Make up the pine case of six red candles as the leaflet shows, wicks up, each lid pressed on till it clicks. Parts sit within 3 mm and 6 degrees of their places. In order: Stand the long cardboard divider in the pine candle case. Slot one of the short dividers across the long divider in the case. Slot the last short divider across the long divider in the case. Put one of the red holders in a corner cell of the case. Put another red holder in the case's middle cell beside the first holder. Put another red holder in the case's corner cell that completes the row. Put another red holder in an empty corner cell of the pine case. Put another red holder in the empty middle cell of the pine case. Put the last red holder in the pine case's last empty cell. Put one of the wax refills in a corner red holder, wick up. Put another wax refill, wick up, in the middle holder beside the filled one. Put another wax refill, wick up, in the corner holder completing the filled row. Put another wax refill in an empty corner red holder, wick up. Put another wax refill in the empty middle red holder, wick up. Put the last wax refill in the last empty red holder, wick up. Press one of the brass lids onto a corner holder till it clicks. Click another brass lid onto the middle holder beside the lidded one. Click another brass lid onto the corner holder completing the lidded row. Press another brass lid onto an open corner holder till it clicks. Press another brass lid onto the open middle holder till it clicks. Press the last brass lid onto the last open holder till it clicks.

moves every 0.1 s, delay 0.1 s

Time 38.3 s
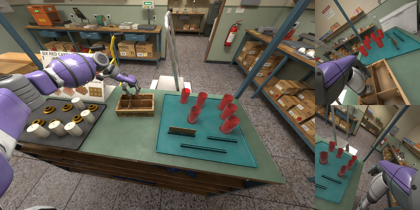C545 R609548280500600500532500595096t515488623i521606624m504606625r487607622e619526189 L467597364509600496404508474020t515471624i523436625m506436625r490460566e402542298

L532502475500481500500
L533503473500481500500e493492495
L532501473501482500500
L531501474501482500500
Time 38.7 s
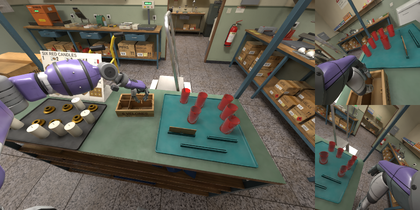C545 R609548280500600500532500595096t515488623i521606624m504606625r487607622e619526189 L479597354508600499413507452020t515471624i523436625m506436625r490460566e399540296

L532502474500481500500
L532502476500481500500
L532502476501481501500
L532502476501481501500
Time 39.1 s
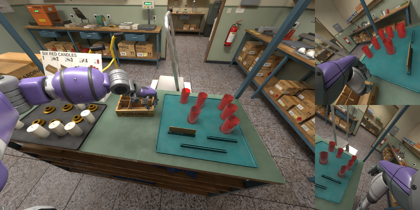C545 R609548280500600500532500595096t515488623i521606624m504606625r487607622e619526189 L493598343507600502429507430020t515471624i523436625m506436625r490460566e402543299

L532501476501481500500
L531501476501481501500
L532501476501481501500e546518519
L532502476501482501500e552517517
